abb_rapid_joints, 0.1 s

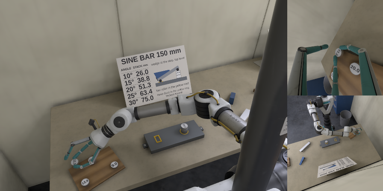R joints 86 5 -99 75 -66 28 -37, 523 379 57, 2 82 -57, -1 -57 -82, 43, tips 0 -34 200, 21 12 200, -21 13 200. Torso joints 294. Camera -129 224 853, 75 -22 -62, -32 -95 -6
MoveAbsJ [85.9,4.8,-98.9,75.1,-66.1,28.1,-37.3], vmax, fine, tool0;
g_MoveTo 42.8;
Set_thumb [0.0,-34.3,199.6];
Set_index [21.4,11.8,200.2];
Set_middle [-21.0,13.1,200.3];
Set_torso [293.8];

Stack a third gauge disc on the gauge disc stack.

MoveAbsJ [92.0,13.8,-102.4,86.9,-69.8,23.9,-27.0], vmax, fine, tool0;
g_MoveTo 27.8;
Set_thumb [0.0,-34.0,199.6];
Set_index [12.8,10.3,198.3];
Set_middle [-13.0,11.8,198.4];
